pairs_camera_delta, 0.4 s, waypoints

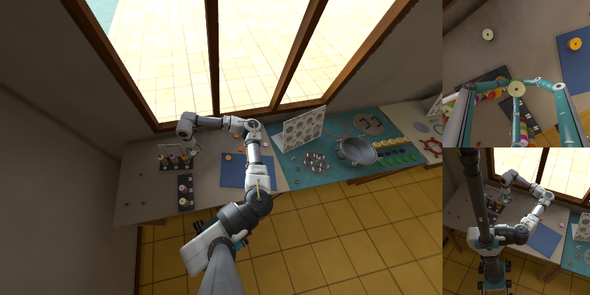R -195 39 1035, 0 47 88, 63 69 -37, 36, tips 0 -24 199, 21 12 199, -21 12 199. Base. Camera 1094, 0 -48 -88

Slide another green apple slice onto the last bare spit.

position x=-74 y=+122 z=-82 rotation rx=-0.6 ry=+0.1 rz=-0.1 grip=-14 thumb thumb_x=+0 thumb_y=+10 thumb_z=-3 index index_x=-14 index_y=-8 index_z=-4 middle middle_x=+13 middle_y=-9 middle_z=-4 | base forward=+0 left=+0 turn_left=+0.0
